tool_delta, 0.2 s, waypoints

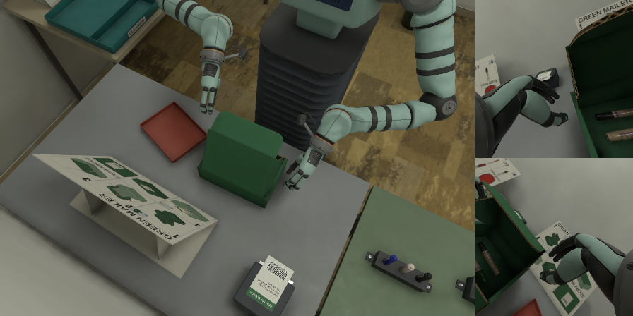R -79 762 552, -9 91 -40, -19 -41 -89, 30, tips 12 18 105, 18 61 105, 3 61 106. L 140 871 383, -51 85 -11, 18 23 96, 31, tips 13 -18 105, 18 -61 106, 4 -61 105. Base. Camera 983, -1 89 46, 100 1 0

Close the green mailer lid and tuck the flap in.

R528519495500500500521t500487500i500513500m500513499 L508499510500500500501t500500500i499499500 B500500500
